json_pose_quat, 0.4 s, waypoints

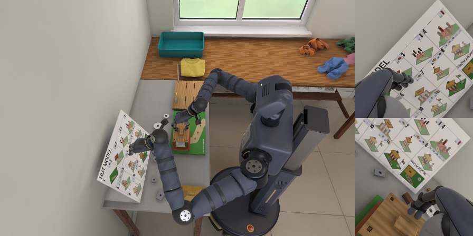R 479 -20 140, 1 -1 -100, 94 35 1, 34, tips 15 21 125, 24 70 125, 6 70 125, -10 41 64, -22 40 58. L 574 243 243, 0 0 -100, -100 0 0, 96, tips 15 12 123, 21 -106 124, 4 -106 125, -13 -107 122, -28 -104 102. Base. Camera 201 717 1187, 24 -59 -77, -94 -33 -4
{"right": {"position": [0.479, -0.020, 0.140], "rotation": [0.005, 0.572, 0.820, 0.000], "gripper": 0.034, "thumb": [0.015, 0.021, 0.125], "index": [0.024, 0.070, 0.125], "middle": [0.006, 0.070, 0.125], "ring": [-0.010, 0.041, 0.064], "little": [-0.022, 0.040, 0.058]}, "left": {"position": [0.574, 0.243, 0.243], "rotation": [0.001, 0.707, -0.707, 0.000], "gripper": 0.096, "thumb": [0.015, 0.012, 0.123], "index": [0.021, -0.106, 0.124], "middle": [0.004, -0.106, 0.125], "ring": [-0.013, -0.107, 0.122], "little": [-0.028, -0.104, 0.102]}, "base": [0.000, 0.000, 0.000]}

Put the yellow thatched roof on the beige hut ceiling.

{"right": {"position": [0.456, 0.022, 0.147], "rotation": [0.001, 0.445, 0.895, 0.003], "gripper": 0.022, "thumb": [0.016, 0.032, 0.123], "index": [0.023, 0.066, 0.125], "middle": [0.006, 0.066, 0.124], "little": [-0.021, 0.040, 0.058]}, "left": {"position": [0.574, 0.242, 0.243]}, "base": [0.000, 0.000, -0.001]}
